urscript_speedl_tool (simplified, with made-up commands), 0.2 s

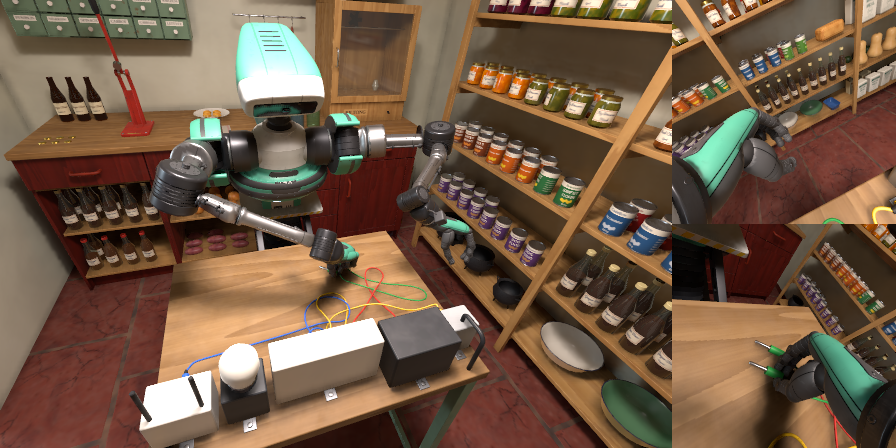R 35 643 667, -1 100 8, 52 -7 85, 7, tips 15 33 124, 23 56 126, 7 55 125, -10 40 62, -21 39 56. L 365 550 638, 25 94 -25, -95 19 -24, 23, tips 15 -27 125, 24 -66 126, 6 -66 125, -10 -40 66, -21 -39 59. Base. Camera 658, 3 58 81, 100 -5 0

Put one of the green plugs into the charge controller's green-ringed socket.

right: speedl(in_tool([0.006, -0.004, -0.081, -0.03, -0.03, -0.13]), a=5)
right: rq_move(255)
right: set_thumb([0.000, 0.000, 0.000])
right: set_index([0.000, 0.000, 0.000])
right: set_middle([0.000, 0.000, 0.000])
right: set_ring([0.000, 0.000, -0.008])
right: set_little([0.000, 0.000, 0.000])
left: speedl(in_tool([0.000, 0.000, 0.000, 0.00, 0.00, 0.00]), a=5)
left: rq_move(193)
left: set_thumb([0.000, 0.000, 0.000])
left: set_index([0.000, 0.000, 0.000])
left: set_middle([0.000, 0.000, 0.000])
left: set_ring([0.000, 0.000, 0.000])
left: set_little([0.000, 0.000, 0.000])
set_base([0.000, 0.000, 0.00])
